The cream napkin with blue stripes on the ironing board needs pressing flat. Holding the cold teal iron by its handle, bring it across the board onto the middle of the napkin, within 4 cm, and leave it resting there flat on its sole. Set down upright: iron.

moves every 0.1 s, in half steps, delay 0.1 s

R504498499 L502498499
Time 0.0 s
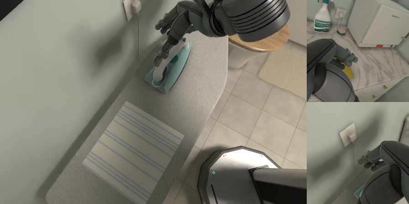C570 R500594327437576487507522597114t518487647i525624648m505625649r485625645l467623622e586552370 L494615086442558557566493575114t518513647i525376648m505376649r485375645l467377622e623615075

R506500504504498500500t500503501i500496501m500496500r500496500l500497501
R512506508511492500500t500507501i500493501m500493500r500493500l500495503
R519512516519486499500t500510501i500490500m500490500r500490500l500493504
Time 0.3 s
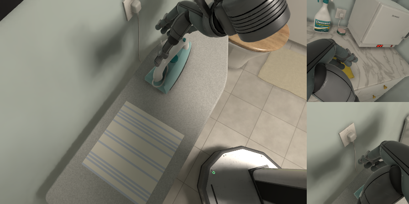C570 R500594327437576487507522597114t518488647i525623649m505624649r485624645l467622623e586552370 L494615086442558557566493575114t518513647i525376648m505376649r485375645l467377622e623615075

R527520522525480499500t500511500i500490500m500489500r500490500l500494503
R531526525530476502500t500510500i500490500m500489500r500489500l501494503
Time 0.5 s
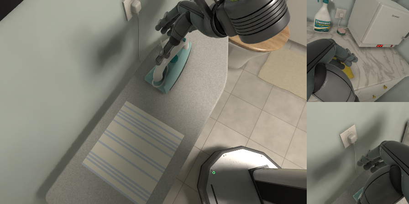C570 R501595328437577489504517598105t518494648i525616650m505618649r485618645l466618625e588552371 L494615086442558557566493575114t518513647i525376648m505376649r485375645l467377622e623615075

R534530528534472500500t500510500i500490500m500489500r500489500l500495502
R536534527537472501500t500511500i500490500m500489500r500489500l500494502
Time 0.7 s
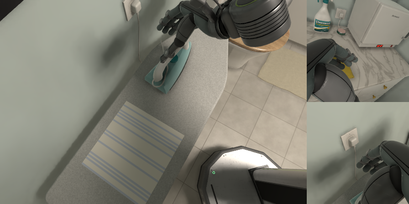C570 R503597331438578491497509600091t518501648i525610649m505610649r485611645l467612628e593552372 L494615086442558557566493575114t518513647i525376648m505376649r485375645l467377622e623615075

R536534527537472501500t500511500i500490500m500490500r500490500l500492502
R535536525537472501500t500510500i500496500m500498500r500495500l500492501
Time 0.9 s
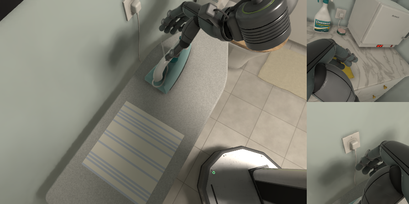C570 R506600333439579494488499599078t518507648i525603649m505604649r485604645l467609629e598554372 L494615086442558557566493575114t518513647i525376648m505376649r485375645l467377622e623615075

R534536524537472501500t500498500i500500499m500499500r500499500l500497500
R534538524537472501500t500499500i500499500m500498500r500499500l500497500
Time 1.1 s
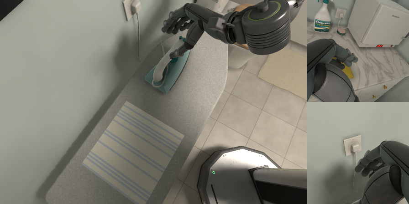C570 R508603336439579497480488597067t518514648i525598649m505599649r485599645l467603630e605557372 L494615086442558557566493575114t518513647i525376648m505376649r485375645l467377622e623615075

R532538524537472501500t500502500i500498500m500499500l500498500
R531540525537472501500t501520498i500490500m500495499r500498500
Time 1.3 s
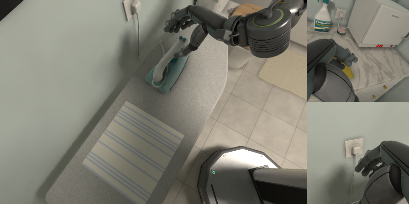C570 R511606338439579500472478593069t518512648i525599649m505599649r485599645l467602630e612560371 L494615086442558557566493575114t518513647i525376648m505376649r485375645l467377622e623615075

R528542524537474501500t500500499i500499500m500499500l500499500
R527544522537474501500t500503500i500498500m500497500
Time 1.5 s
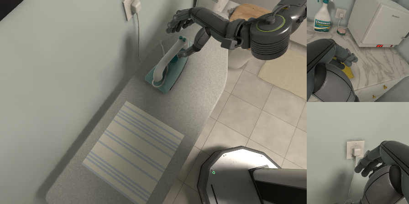C570 R513610340439579504464468588060t518518648i525595649m505598649r485598645l467600630e620563370 L494615086442558557566493575114t518513647i525376648m505376649r485375645l467377622e623615075

R525544523536472499500t499491500i500504500m500501500
R523546521534472500500t500496500
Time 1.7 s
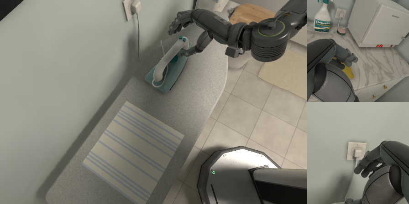C570 R515613342438578507458459581059t518519648i525594649m505596649r485597645l467600630e627567368 L494615086442558557566493575114t518513647i525376648m505376649r485375645l467377622e623615075

R518548521534472500500t500496500m500501500
R513550519535472502500
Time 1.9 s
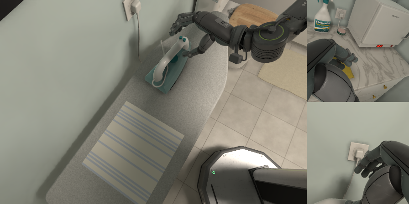C570 R517617344438578510451451572062t518516648i525596649m505596649r485597645l467600630e633569366 L494615086442558557566493575114t518513647i525376648m505376649r485375645l467377622e623615075

R508548516535474502500
R502544512530476502500
